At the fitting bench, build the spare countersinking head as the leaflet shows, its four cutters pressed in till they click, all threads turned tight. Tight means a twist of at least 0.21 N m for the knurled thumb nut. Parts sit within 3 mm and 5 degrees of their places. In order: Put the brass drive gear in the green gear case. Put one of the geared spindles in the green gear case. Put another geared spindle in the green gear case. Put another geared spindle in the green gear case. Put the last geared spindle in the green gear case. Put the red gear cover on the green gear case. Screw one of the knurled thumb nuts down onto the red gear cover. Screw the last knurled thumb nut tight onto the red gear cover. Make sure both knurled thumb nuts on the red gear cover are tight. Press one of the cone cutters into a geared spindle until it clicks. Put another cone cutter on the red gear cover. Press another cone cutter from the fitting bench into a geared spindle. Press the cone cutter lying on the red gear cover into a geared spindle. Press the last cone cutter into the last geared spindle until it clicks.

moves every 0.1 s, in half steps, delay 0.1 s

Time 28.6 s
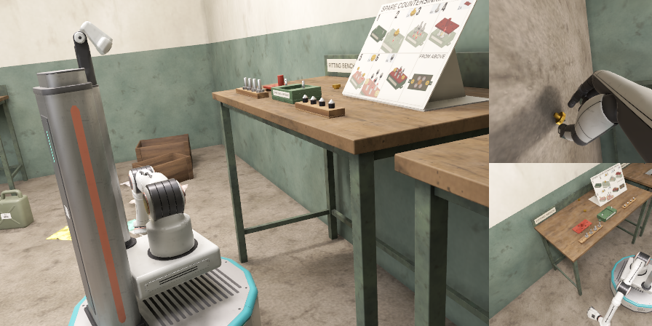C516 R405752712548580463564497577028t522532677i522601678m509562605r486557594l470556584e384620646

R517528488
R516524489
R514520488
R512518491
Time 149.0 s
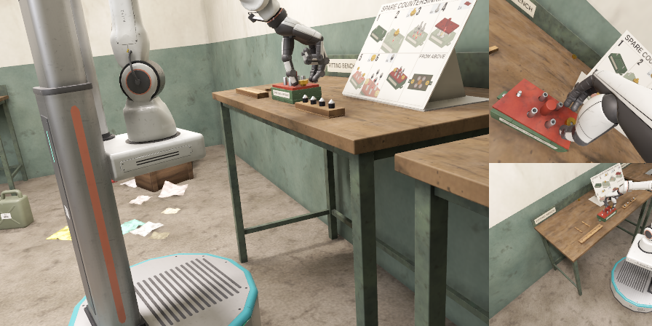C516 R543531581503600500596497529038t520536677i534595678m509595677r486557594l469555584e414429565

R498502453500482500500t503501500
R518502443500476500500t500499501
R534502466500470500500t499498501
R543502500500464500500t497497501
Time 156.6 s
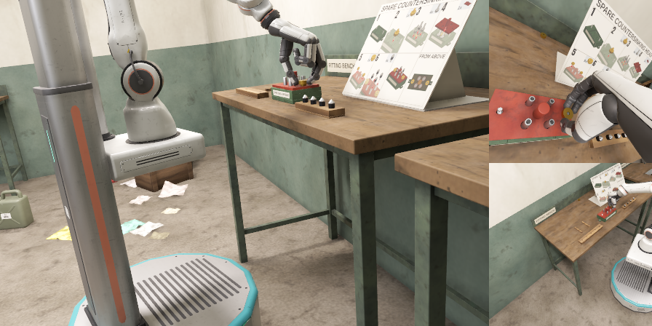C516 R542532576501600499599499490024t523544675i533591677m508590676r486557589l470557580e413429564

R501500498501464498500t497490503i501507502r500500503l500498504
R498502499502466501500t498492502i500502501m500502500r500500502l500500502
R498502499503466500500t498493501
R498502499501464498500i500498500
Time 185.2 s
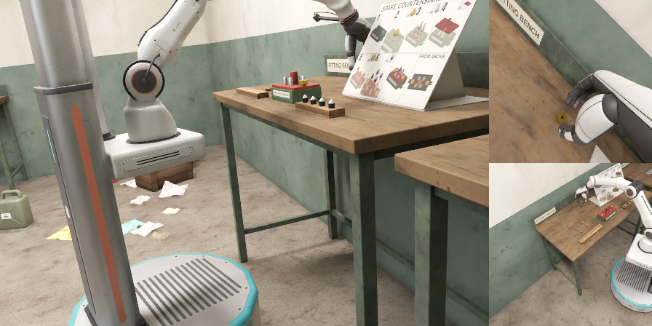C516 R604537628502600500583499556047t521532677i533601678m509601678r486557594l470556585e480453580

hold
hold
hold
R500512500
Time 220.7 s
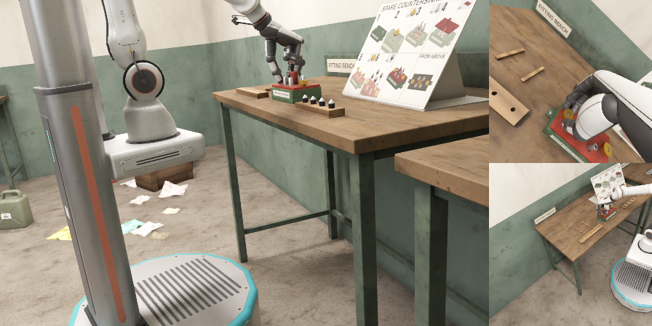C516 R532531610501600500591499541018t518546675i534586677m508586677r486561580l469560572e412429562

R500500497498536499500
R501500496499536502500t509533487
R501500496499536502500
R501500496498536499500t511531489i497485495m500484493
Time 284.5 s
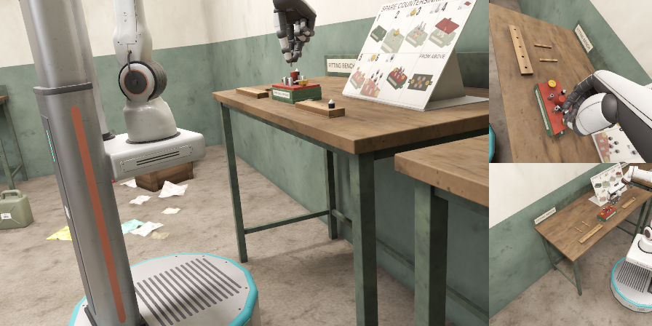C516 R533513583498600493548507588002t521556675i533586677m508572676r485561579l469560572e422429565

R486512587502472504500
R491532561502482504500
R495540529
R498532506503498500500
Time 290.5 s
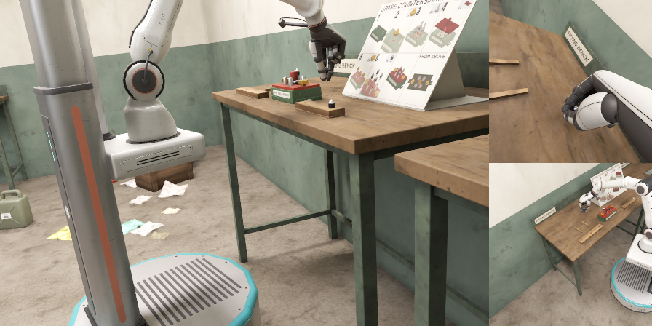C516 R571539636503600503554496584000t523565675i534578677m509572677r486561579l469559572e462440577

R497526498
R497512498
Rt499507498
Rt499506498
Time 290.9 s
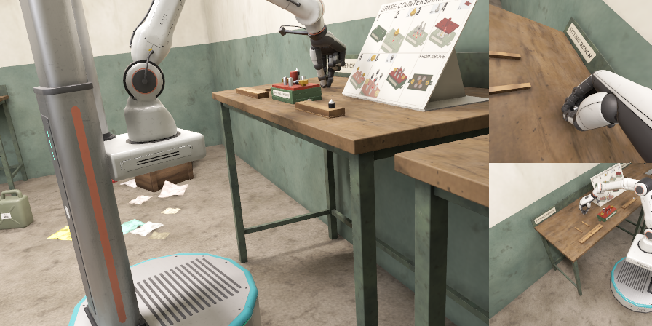C516 R571543635503600503555496584000t523565675i534578678m509572677r486561579l469559572e463440577

hold
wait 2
R498496499
hold
hold
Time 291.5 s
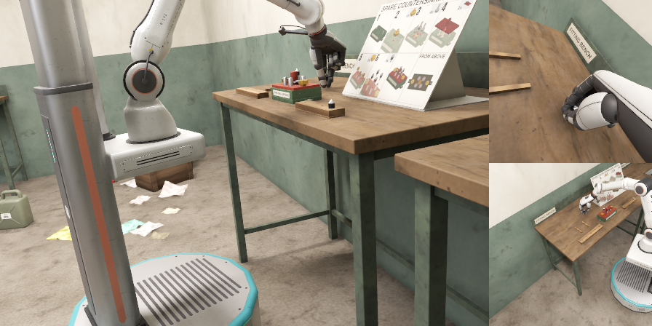C516 R571543635503600503555496584000t523565675i534578678m509572677r486561579l469559572e463440577

hold
Rt499504498i499496498m499497498r500500501l500500501
Rt499496500i499500499m500503499r500497504l501499502
Rt498487501i500504500m500509500r500499507l501498506
Rt498485502i500505501m500511501r500498508l501497506
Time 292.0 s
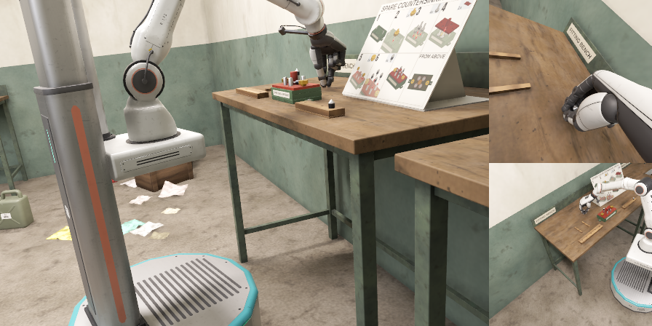C516 R571543635503600503555496584000t523562675i534579677m509575676r486559583l469558575e463440577

Ri500504501
Rm500505501l500500502
Rt500498500m500501500r500500503l500500502
Rl501500502
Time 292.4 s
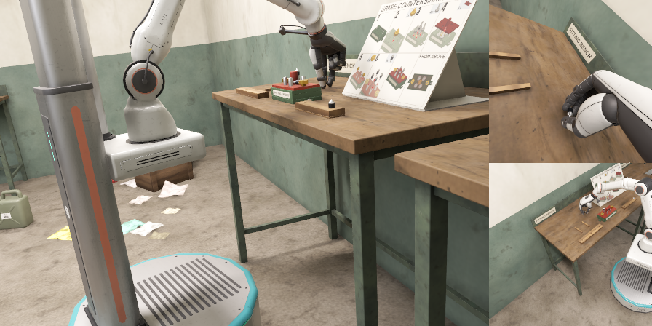C516 R571543635503600503555496584012t521550677i534583678m509584678r486558589l469557580e463440577

Rr500500503l501500502
Rr500500503l501500502
Rr500499502l500500502
Rr500499502l500500502
Rl500499502
R498502499
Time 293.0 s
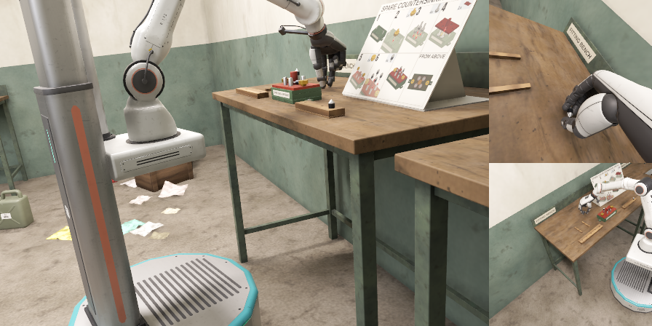C516 R571543635503600503555496584013t521549676i534583678m509584678r486557594l469556584e463440577

R498508499
R498512499
hold
hold
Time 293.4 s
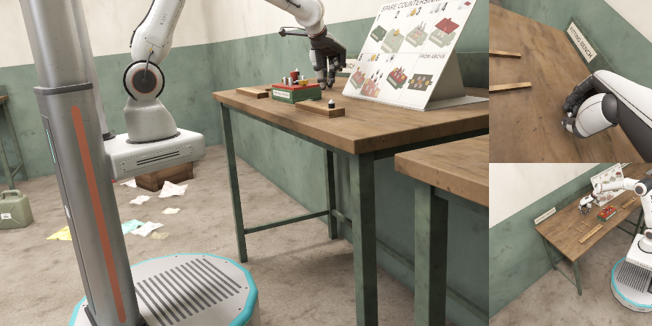C516 R571544635503600503555496584013t521549676i534583678m509584678r486557594l469555585e463440577

hold
Rt500494500i500505499m500505500
Rt500488500i500510499m500509500
Rt500487500i500509500
Rt500487501
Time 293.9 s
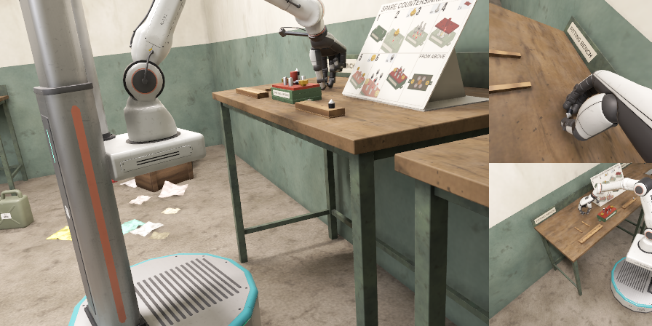C516 R571544635503600503555496584027t522543676i534592678m509592678r486557594l469555585e463441577

Rt500490501
hold
Rt500494502
hold
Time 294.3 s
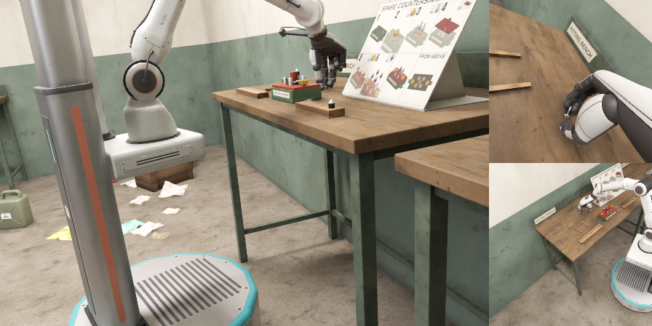C516 R571544636503600503555496584034t522538676i534593678m509593678r486557594l469555585e463441577

Rt499496502
hold
Rt499496501
Rt499497501
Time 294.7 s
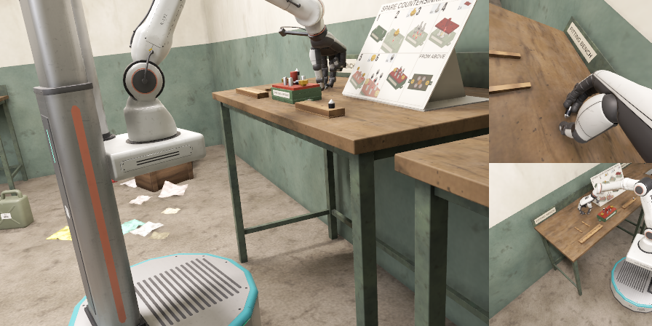C516 R571544636503600503555496584034t522538677i534593678m509593678r486557594l469555585e463441577

Rt499495501i500501500m500502500
Rt499489500i500507500m500507500
Rt499482500i500512500m500513500
Rt499480499i500511500
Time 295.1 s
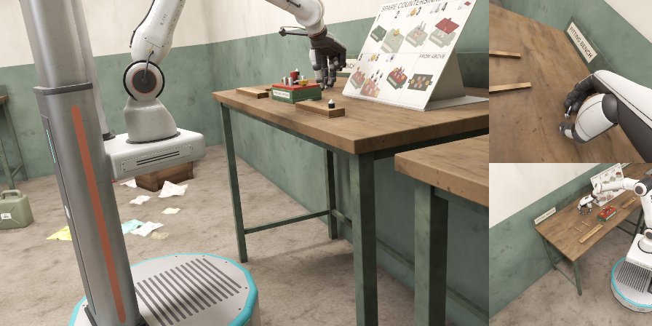C516 R571544636503600503555496584046t521532677i534600678m509600678r486557594l469555585e463441577

Rt500483499
hold
hold
Rt500497501
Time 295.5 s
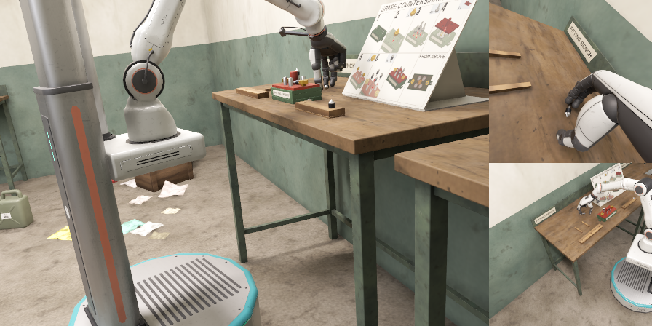C516 R571544635503600503555496584065t521519676i534606678m509606678r486557594l469555585e463441577

Rt501499501
Rt501501501
Rt501502501
R497490498t501503501
R498474499t500504501
R498446499t500505500
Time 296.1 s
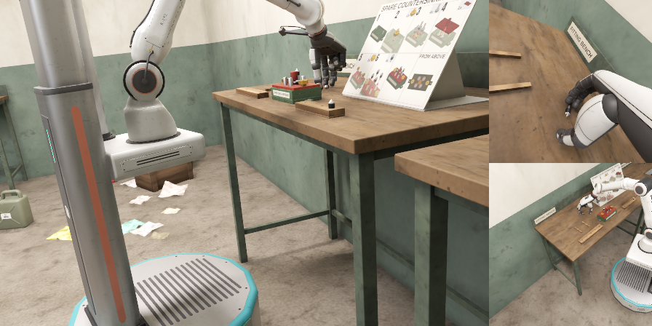C516 R571542635503600503555496584062t522523677i534606678m509606678r486557594l469555585e462440577

R498424499499500502500
R498410499498500503500
R500406500496500505500
R500420500496500505500
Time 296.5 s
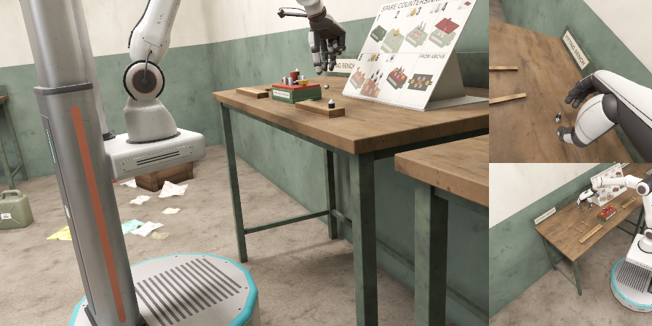C516 R571524635501600502555498584059t522526677i534606678m509606678r486557594l469555585e459438576

R500444500
R500468500498500503500
hold
hold
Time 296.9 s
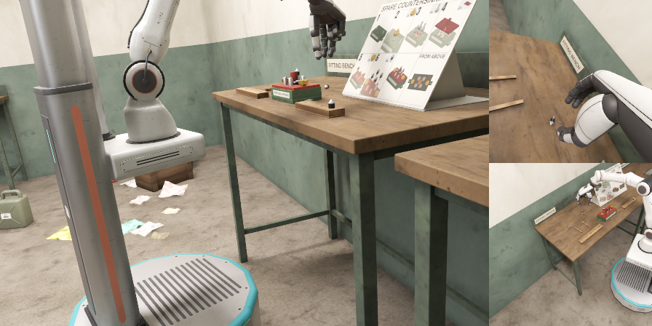C516 R571516635500600500555500584059t522526677i534606678m509606678r486557594l469555585e459438576

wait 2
Rt500499500i500504501m500497499
Rt499488502i497516503m499480489
Rt499473502i494528502m499460463
Rt500466499i493534498m500461446
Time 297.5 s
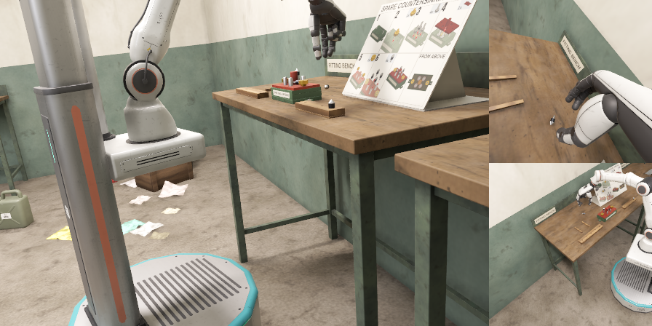C516 R571516635499600500555500584069t521513679i531623681m507583663r486557594l469555585e459438576

Rt501471496i492524495m502481449
Ri494513496m501497470
Rt500493498i496505498m500499485
Rm500498492
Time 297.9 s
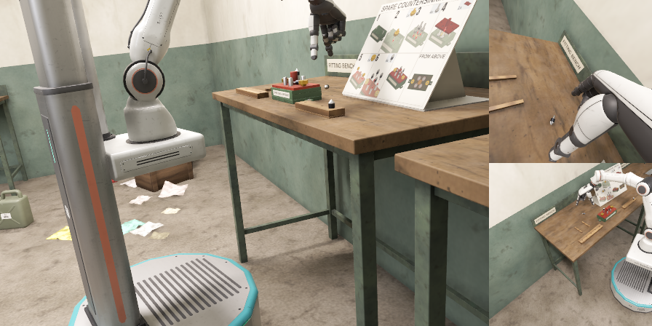C516 R571516635499600500555500584099t522485675i522647677m508563610r486557594l469555585e459438576

Rt500501500i499499500
R498484499503502500500t500506502i499492502m500500498
R497468498503506500500t500511501i500490501
R498468496506512499500t500515501i500488501
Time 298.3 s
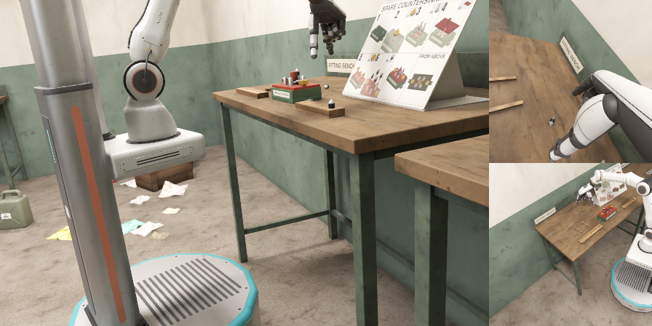C516 R571513635499600501556499583089t522490677i521640678m509562606r486557594l469555585e458437576

R498482496509520502500t500512500i500489500
R498496496510526503500t500510500i500488500
R498498496512528501500t500512500i500489500
R496500495512526501500t500512500i500489500
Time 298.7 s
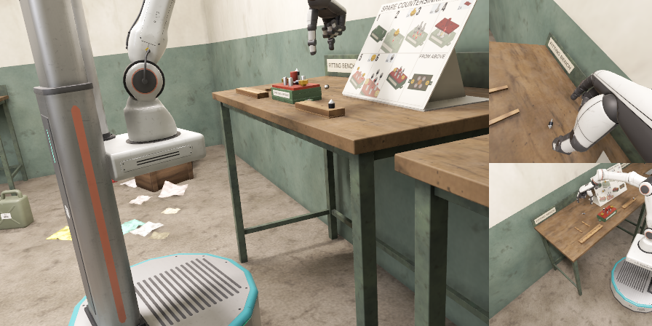C516 R571511635499600509570495571066t522506677i522625678m509562606r486557594l469555585e453435574

R498498493512526501500t500511500i500489500
R498498493512526501500t500510500i500489500
R496498495512526501500t500509500i500488500
R496500495512526501500t500509500i500488500
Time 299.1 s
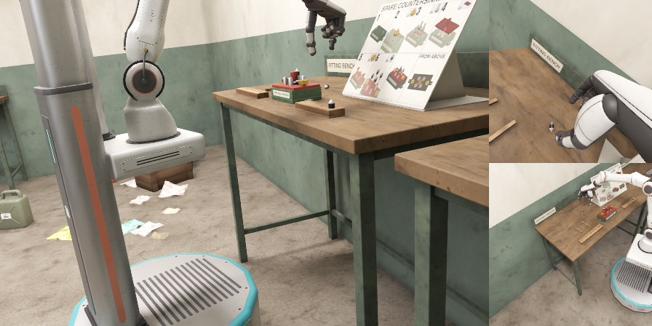C516 R571511634500598518583490555045t522520677i522611678m509562606r486557594l469555585e448433573

R498498496512526501500t500509500i500488500
R496498495510526500500t500510500i500487500
R495500496510526500500t500510500i500494500
R495500496512526501500t500511500i500494500
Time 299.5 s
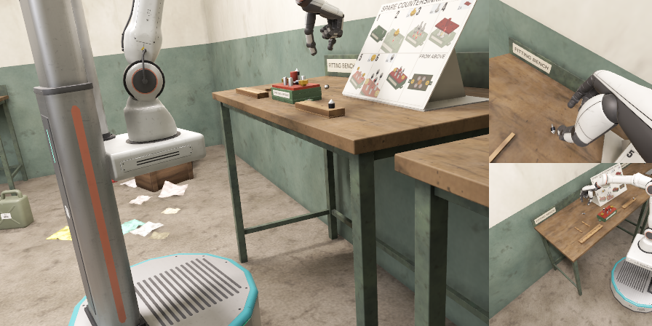C516 R570511634503596527592487536026t522531677i522597678m509562606r486557594l469555585e443432572

R495500496512528501500t500504499i500493499m500500499r500500499l501500499
R496500495510528503500t499500500i499498500m500501500r499500500l501500500
R496500495510526503500t499503500i499499500m500500501
R496498495512526501500t500513498i501489497m500500498r500501498l500500499
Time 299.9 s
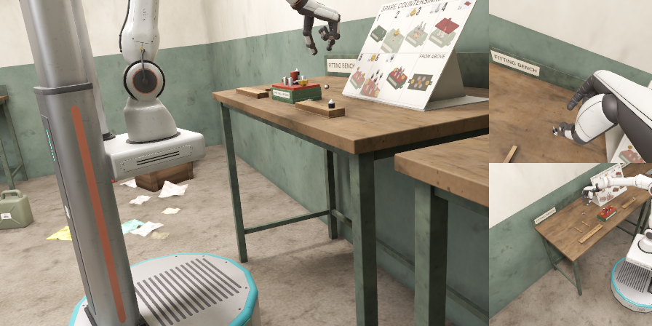C516 R570511634508594534598486516020t521536677i522594678m509562605r486557594l470555584e439431571

R495500496510526500500t500501500i500499500m500500499r500500499l500500499
R495500496509526502500t500499500m500500501r500500501l500500501
R496502495510528503500t500496501m500500502r500500501l500500501
R498500496512528501500m499500501
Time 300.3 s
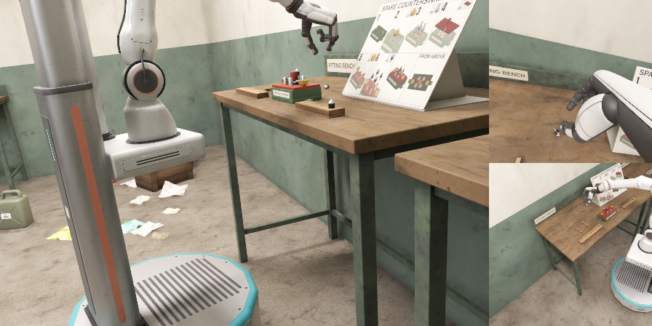C516 R570511633514591540599487494016t521539676i522592678m509562606r486557594l469555585e435430570

R495500496512528501500i500501500
R496498495510526503500
R496500495510526503500
R497500498512528501500i500501500
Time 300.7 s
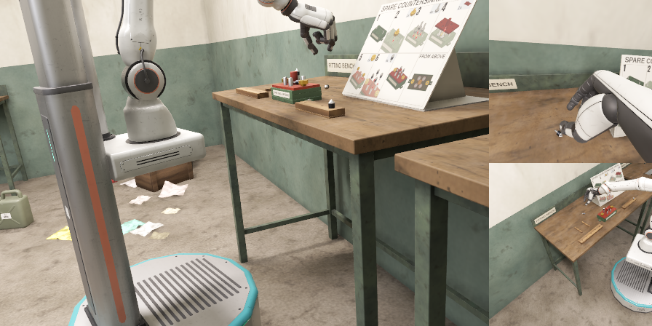C516 R570511633521587545596490474016t521540677i522592678m508562606r486557594l469555585e432430570

R497500498512528501500
R497502498512526501500
R498504496512526501500i500501500m499500500
R497524498509522502500
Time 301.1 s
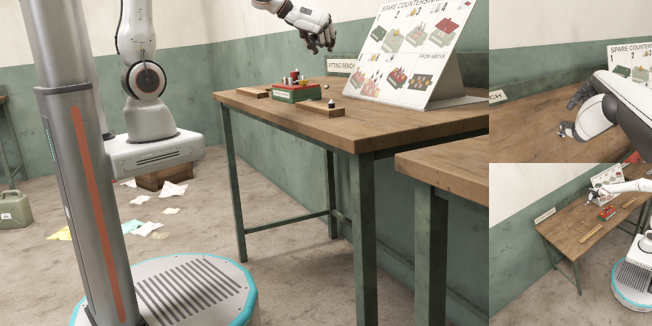C516 R570512633529583547589495455016t521540677i523592678m508562606r486557594l469555585e431430571

R498550499504514501500
R500566497i500501500m499500500
R498568499i501501500
R498568499m498500499
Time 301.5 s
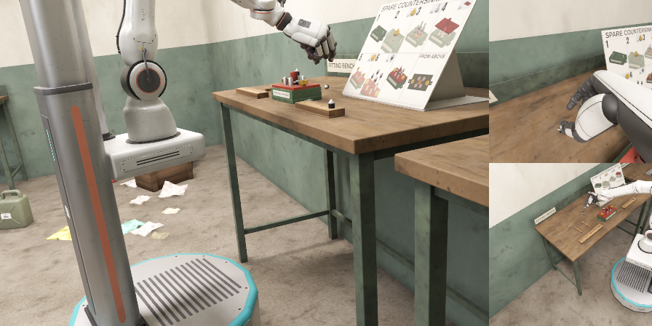C516 R569525633531582547586496449016t521540677i524592678m507562606r486557594l469555585e436430573

R498564499i501501500
R500556497501502498500i501501500
R498546499i501501500m499499500
R498528499i501501500
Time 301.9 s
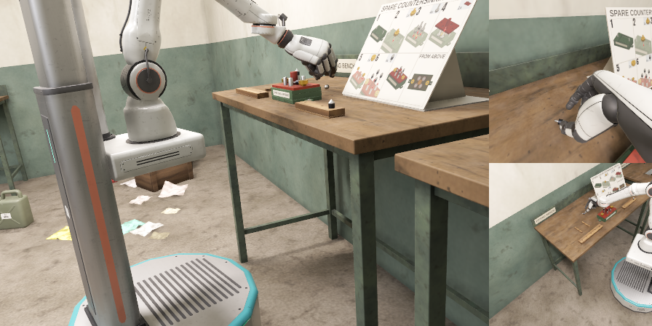C516 R569538633532582547586496449016t521540677i526592678m506562605r486557594l469555585e442432576

Rm499500500
Rm499500500
Ri500501500m499500500
Rm499500500
R501506506i501501500m499500500
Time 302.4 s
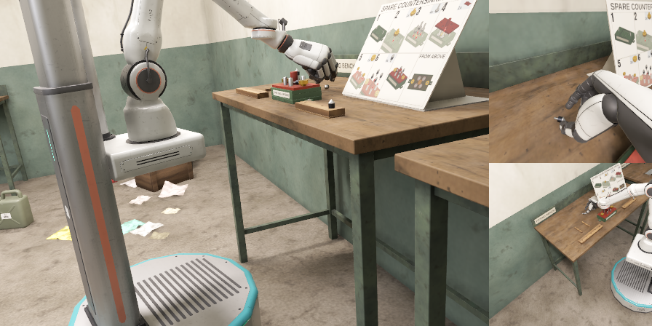C516 R569539633532582547586496449016t521540677i527593678m505562606r486557594l469555585e442432576

R503516510502498501500m498500500
R506522512502496501500
R509520512
R507518513
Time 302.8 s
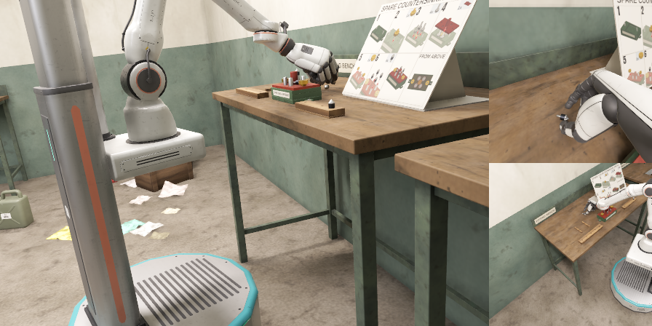C516 R571543636531582548587497451016t521540677i528593678m503562606r486557594l469555585e446434579

R504518511i500501500m499500500
R501512506i501500500m498500500
R500512503
Rt497498500
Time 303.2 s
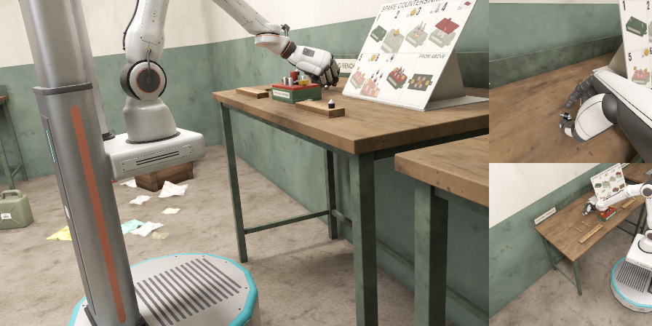C516 R571545637530582549587497451014t524542676i530593678m502562606r486557594l469555585e448434580

Rm499500500
Rt496497501i500501500m498500500
Rt496499501i499503500m499500500
Rt497501501i499501500
Rt498503500i499501500
Rt498503500i499501500
Rt498504500
Rt497503500
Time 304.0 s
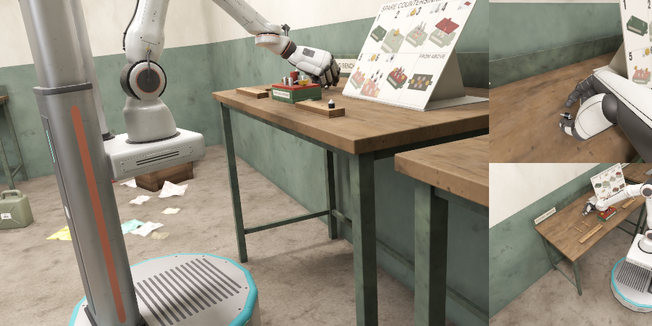C516 R571545637530582549587498451013t525545676i530596678m501562606r486557594l469555585e448434580

Ri499505500
Rt496503500i499505500r499500500
Ri499505500
Rt496502500i499505500
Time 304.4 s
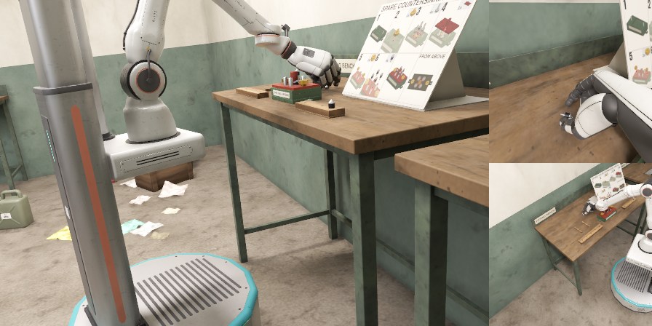C516 R571545638530582549587498451013t525547676i530601678m501562605r485557594l469555585e448434580

Rt496503500i499505500l501500500
Ri499504500
Rt496502500i500504500
Rt496502500i500504500
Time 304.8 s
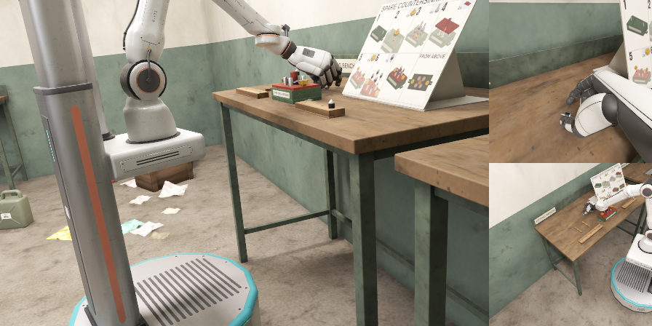C516 R571545638530582549587497451013t526550677i530607678m501562605r485557594l470555585e448434580

Rt496502500
Ri499504500
Rt496502500
Ri499503500
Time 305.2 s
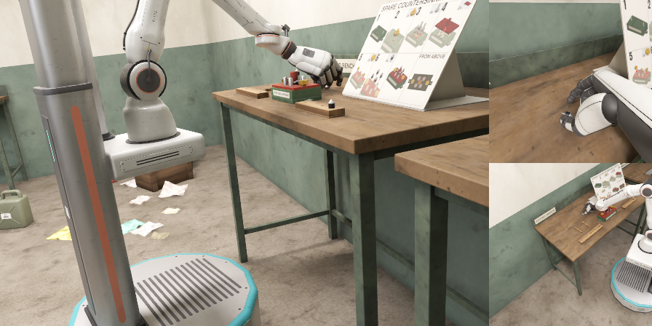C516 R571545638531582549587497451014t526552677i529613678m501562606r485557594l470555585e448434580

Rt495502500i499502500
Rt495502500i499502500
Rt495503500i499502500
hold
Rt496504500i499502500
Rt496505499
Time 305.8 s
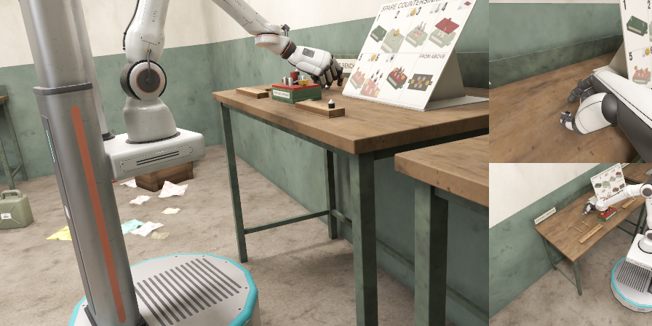C516 R571545638531581549587497451014t526553677i528616678m501562606r485557594l470555585e448434580

Rt496505499
Rt495505499i499501500
hold
Rt495505499
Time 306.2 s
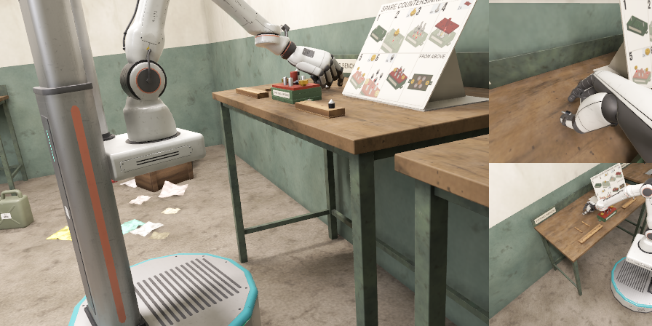C516 R571545638530581549587497451013t526555678i527617678m501562606r485557594l470555585e448434580

Rt496503498i500497500m501500499r499500499l501500499
Rt496506497i500494499m501500496r499500496l501500496
Rm501499495
Ri499496500m500499495r500500496l501501496
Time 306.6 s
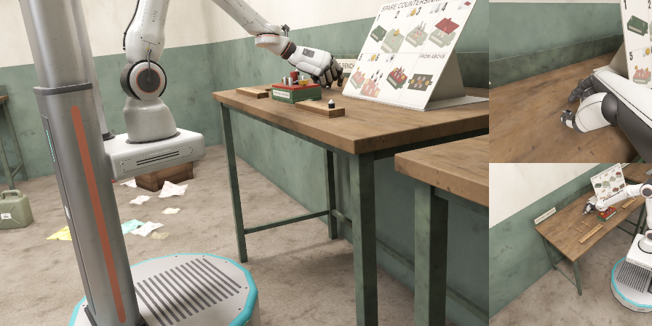C516 R571545638530582549587497451007t526559676i527613678m502562603r484557592l469556582e448434580

Ri498498500m500499495r500501496l501501496
Rm500500495r500501496
Rt495503499i498499500m500500495r500501496l501501497
Rm500500496r500501496l501501497
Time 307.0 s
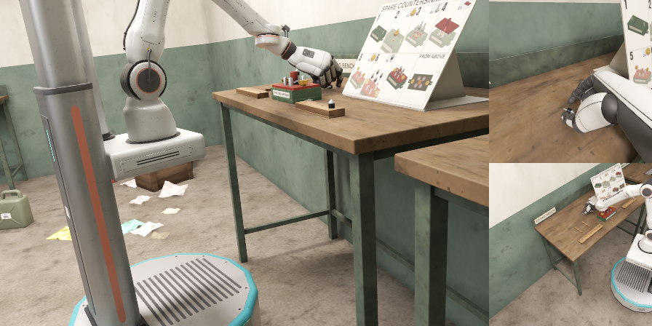C516 R571545638531582549587497451004t526560675i525610678m502561597r485557587l469557578e448434580

Rm500501497r500501496l501501497
Rt496502500i499499500m501501498r500501497l500501498
Rm502502498r500502498
Rt496502500i499499500m503502498
